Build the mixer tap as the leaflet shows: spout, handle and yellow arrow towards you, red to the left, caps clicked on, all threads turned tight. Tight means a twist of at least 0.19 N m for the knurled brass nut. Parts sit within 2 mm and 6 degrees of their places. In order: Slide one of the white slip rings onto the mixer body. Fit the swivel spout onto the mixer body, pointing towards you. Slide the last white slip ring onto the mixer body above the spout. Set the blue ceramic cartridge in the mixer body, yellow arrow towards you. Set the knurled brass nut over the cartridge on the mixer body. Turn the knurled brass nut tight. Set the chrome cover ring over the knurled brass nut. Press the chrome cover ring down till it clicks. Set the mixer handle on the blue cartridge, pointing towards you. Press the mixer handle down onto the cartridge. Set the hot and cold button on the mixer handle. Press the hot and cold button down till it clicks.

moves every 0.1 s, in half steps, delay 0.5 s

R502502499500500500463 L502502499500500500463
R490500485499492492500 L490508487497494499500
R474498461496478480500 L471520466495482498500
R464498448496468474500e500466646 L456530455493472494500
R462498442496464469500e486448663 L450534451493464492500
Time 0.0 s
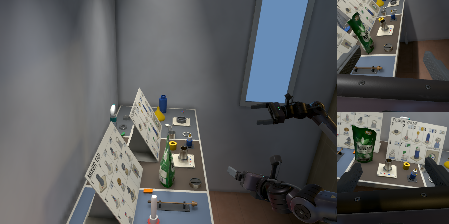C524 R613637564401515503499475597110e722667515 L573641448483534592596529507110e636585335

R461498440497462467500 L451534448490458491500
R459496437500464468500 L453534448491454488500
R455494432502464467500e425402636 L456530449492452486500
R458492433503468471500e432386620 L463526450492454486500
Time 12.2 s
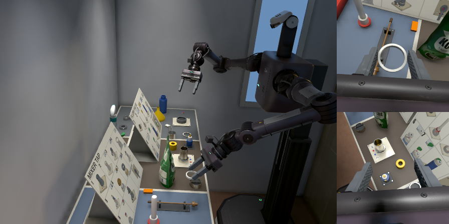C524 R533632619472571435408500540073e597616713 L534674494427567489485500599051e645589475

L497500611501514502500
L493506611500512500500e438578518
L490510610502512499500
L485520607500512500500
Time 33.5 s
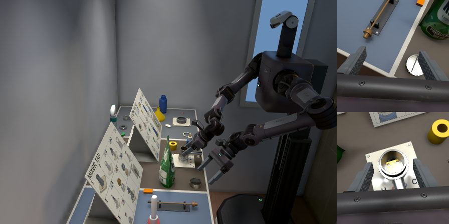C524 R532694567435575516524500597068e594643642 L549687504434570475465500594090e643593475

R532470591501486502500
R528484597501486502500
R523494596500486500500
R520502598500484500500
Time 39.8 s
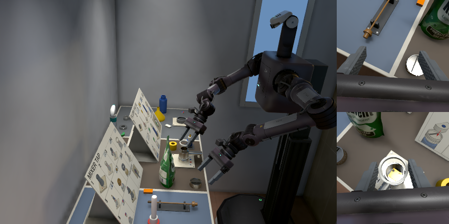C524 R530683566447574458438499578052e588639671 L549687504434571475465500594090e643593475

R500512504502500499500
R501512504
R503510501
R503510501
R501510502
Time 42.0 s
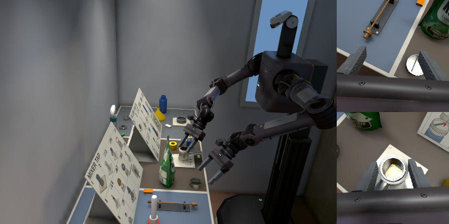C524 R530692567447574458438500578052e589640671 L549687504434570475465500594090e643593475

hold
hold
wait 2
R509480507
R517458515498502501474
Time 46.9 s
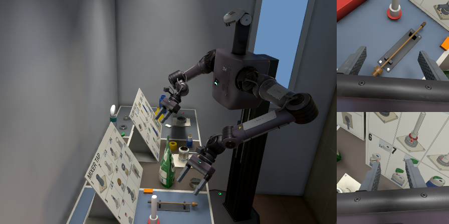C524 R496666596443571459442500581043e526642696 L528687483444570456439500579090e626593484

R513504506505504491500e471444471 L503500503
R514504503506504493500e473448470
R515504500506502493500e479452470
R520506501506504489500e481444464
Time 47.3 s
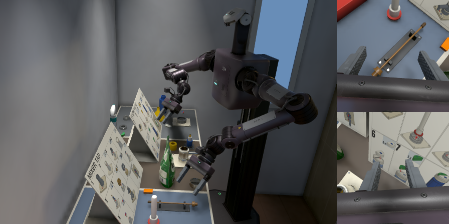C524 R499667595445574461443501582043e513625693 L528687483444570456439500579090e626593484

R541512501514510475500e478418434
R563518501522514463500e478404412
R582524506526518457500e491418418
R597530515524518454500e500442431
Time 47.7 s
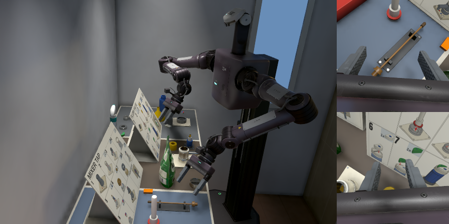C524 R501668596448579466445500584043e506612687 L528687483444570456439500579090e626593484

R601534526520516458500e504452455
R596538535514512464500e506458472
R587542540510510472500e503480481
R575542541509508479500e498508490
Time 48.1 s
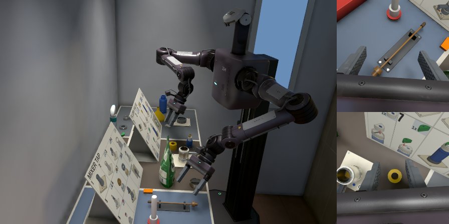C524 R512671596464591480453501588043e501595673 L528687483444570456439500579090e626593484

R555542534505504485500e497526499
R530536520501502491500
R513522510
R506510504
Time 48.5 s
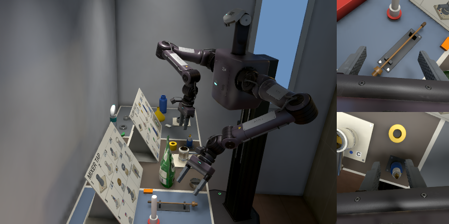C524 R532678602491599496463500593043e502584662 L528687483444570456439500579090e626593484

hold
hold
R500522500
R499542498502500499500
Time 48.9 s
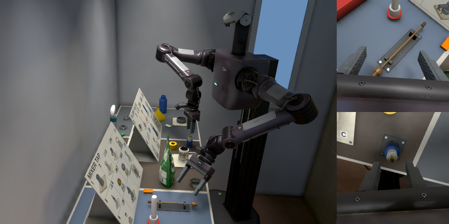C524 R542686608500600500467500594043e501587660 L528687483444570456439500579090e626593484

R499546498
R500542500
R501538502
R501534502
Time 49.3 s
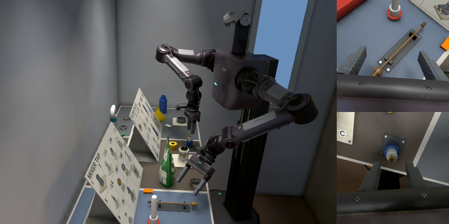C524 R542687608500600499466501594043e501588660 L528687483444570456439500579090e626593484

R501522502
R501508502
hold
R503502503498500501460
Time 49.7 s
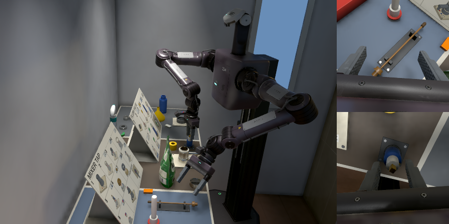C524 R542697607500600501467499594043e501595658 L528687483444570456439500579090e626593484

R501502504498500501460
R501500502500500500460
hold
R501502502500500500473
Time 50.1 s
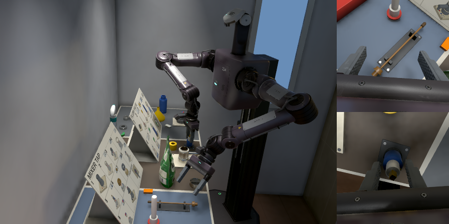C524 R542701607500600501466500594043e501598657 L528687483444570456439500579090e626593484

hold
hold
hold
hold
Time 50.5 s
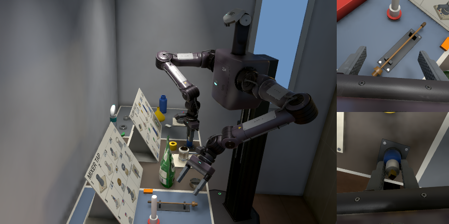C524 R542701607500600500466500594022e501598657 L528687483444570456439500579090e626593484

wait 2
R501482502
R500458500500502500500
R499434492500516500500
R496420480500534500500e504446499
R491420467500550500500e510426483
R488426455500558500500e517420472
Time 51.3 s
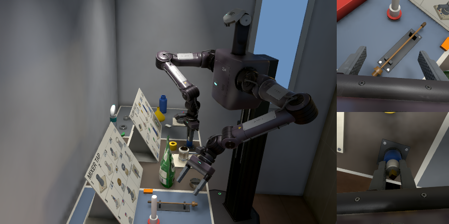C524 R542701607500600500466500594021e501598658 L528687483444570456439500579090e626593484

R487436445500562500500e519434467
R487448441500564500500e520446464
R484458433500564500500e522458457
R482470428500562500500e517480452
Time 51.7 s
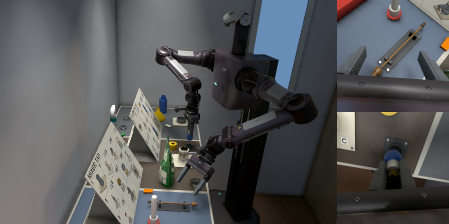C524 R541687605500600500479500598021e501589658 L528687483444570456439500579090e626593484

R478488418500560500500e513504445
R475508417500558500500e512522439
R479532431498548501500e511530446
R485550452498534501500
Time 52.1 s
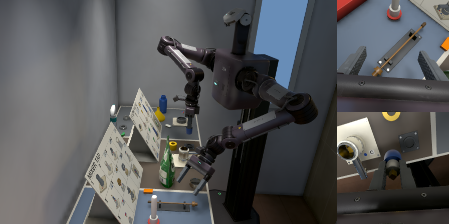C524 R538672593500600500526500597021e505574651 L528687483444570456439500579090e626593484

R491546478498518501500
R499532496
R501516504
R501506504
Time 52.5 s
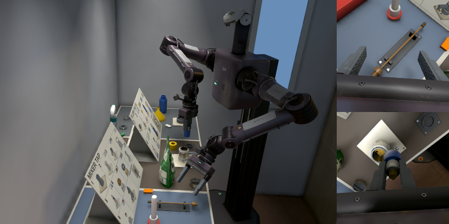C524 R533669574501600501567499574021e509574639 L528687483444570456439500579090e626593484

hold
hold
R501508502
R501516502
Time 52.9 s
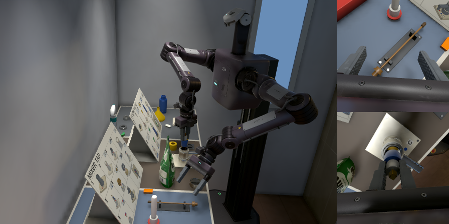C524 R531678568501600500578499562021e510580632 L528687483444570456439500579090e626593484

R503516501
R503514501
R501512502
R501512502
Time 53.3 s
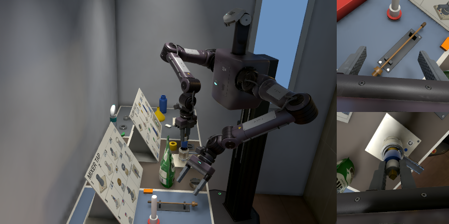C524 R531678568500600500578500562021e509581632 L528687483444570456439500579090e626593484

hold
hold
hold
hold
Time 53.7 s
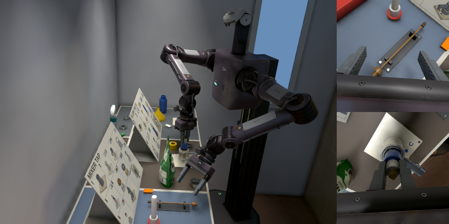C524 R531681567501600500578500563021e509583632 L528687483444570456439500579090e626593484

R501520504
R501536504
R501544504
R501546504
R501546504
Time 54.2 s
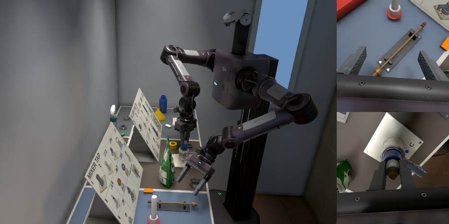C524 R531683567500600500578500563021e509583631 L528687483444570456439500579090e626593484

R501542504
R500536504
hold
R500536504500500500500
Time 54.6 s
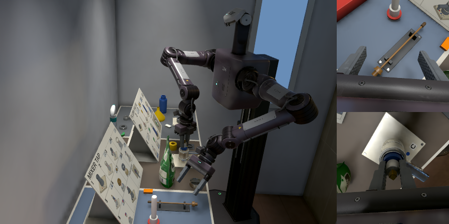C524 R531688567500600500578500562021e509586630 L528687483444570456439500579090e626593484

hold
R500534504
R500518504
R500504504500500500523e502492499
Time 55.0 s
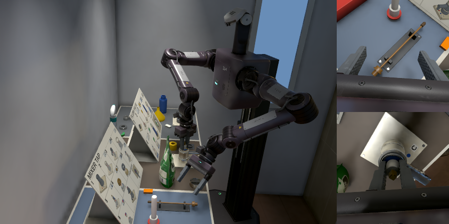C524 R531690567500600499578500562021e510589630 L528687484444570456439500579090e626593484

R500500504
hold
hold
hold
hold
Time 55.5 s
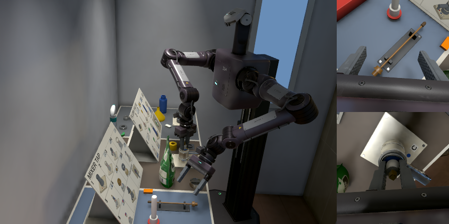C524 R531690567500600499578500562021e509589630 L528687483444570456439500579090e626594484

R503500501
hold
hold
hold
